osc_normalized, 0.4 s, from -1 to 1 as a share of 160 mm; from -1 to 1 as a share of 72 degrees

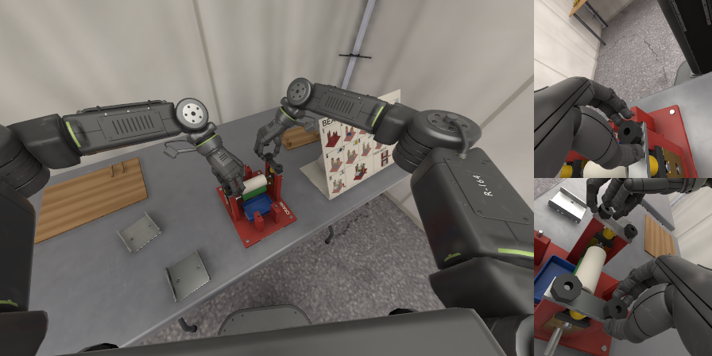R 560 -52 927, 0 0 -100, -20 98 0, 22, tips 13 21 105, 20 56 106, 5 55 105, -8 34 55, -18 32 50. L 440 67 927, 0 0 -100, 66 75 0, 31, tips 12 -18 104, 20 -61 105, 5 -61 105, -8 -34 55, -17 -33 50. Base. Camera 132 -6 1330, 64 -6 -77, -9 -100 0

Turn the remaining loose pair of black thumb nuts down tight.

[0.002, -0.007, -0.006, -0.007, -0.001, -0.590, 0.92, 0.015, 0.174, -0.070, -0.013, -0.085, -0.026, 0.000, -0.079, -0.032, 0.000, -0.001, -0.013, -0.002, 0.000, -0.011, -0.003, -0.002, 0.001, 0.000, 0.000, 0.000, 0.24, 0.000, 0.000, 0.000, 0.000, 0.000, 0.000, 0.000, 0.000, 0.000, 0.000, 0.000, 0.000, 0.000, 0.000, 0.000, 0.000, 0.000, 0.000]
